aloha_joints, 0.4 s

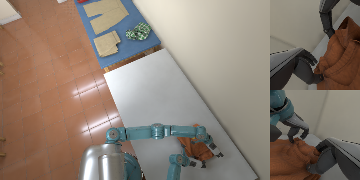R joints 102 -10 -96 64 -145 79 -57, 681 103 862, 38 28 -88, 81 -55 18, 42, tips 15 18 124, 21 75 125, 4 76 125. L joints 90 10 -33 33 62 -58 -56, 800 158 863, 34 0 -94, -56 81 -20, 42, tips 15 -18 124, 21 -75 125, 4 -75 125. Torso joints 163. Base. Camera 393 23 2118, -11 46 -88, 99 0 -12
[1.563, 0.170, -0.577, 0.571, 1.088, -1.004, -0.979, 0.44, 0.015, -0.018, 0.124, 0.021, -0.075, 0.125, 0.004, -0.075, 0.125, 1.786, -0.169, -1.675, 1.109, -2.522, 1.385, -0.996, 0.44, 0.015, 0.018, 0.124, 0.021, 0.075, 0.125, 0.004, 0.076, 0.125, 0.163, 0.000, 0.000, 0.000]

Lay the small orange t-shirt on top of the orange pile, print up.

[1.548, 0.160, -0.554, 0.571, 1.111, -0.964, -1.023, 0.44, 0.015, -0.019, 0.124, 0.021, -0.075, 0.125, 0.004, -0.075, 0.125, 1.784, -0.147, -1.692, 1.142, -2.557, 1.401, -0.949, 0.44, 0.015, 0.018, 0.124, 0.021, 0.076, 0.125, 0.004, 0.076, 0.125, 0.163, 0.000, 0.000, 0.000]
